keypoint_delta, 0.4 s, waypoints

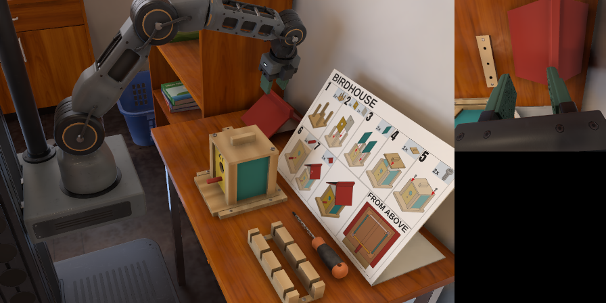R 134 512 1056, -12 95 27, 87 -3 48, 44. Base. Camera 678, 0 58 82, 100 0 0

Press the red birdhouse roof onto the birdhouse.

R529539538492493522497496510 B500500500
